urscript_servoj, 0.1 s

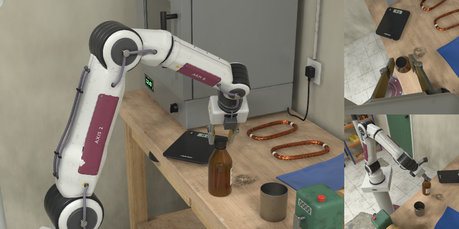R joints 40 14 107 41 54 -93, 493 -205 1063, 49 28 -83, 50 -87 0, 45. Camera -942 -676 1780, 84 37 -39, 39 -92 -2
servoj([0.6972, 0.2419, 1.8590, 0.7113, 0.9466, -1.6155])
rq_move(176)

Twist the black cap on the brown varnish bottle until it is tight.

servoj([0.6962, 0.2401, 1.8621, 0.7103, 0.9419, -1.6114])
rq_move(246)
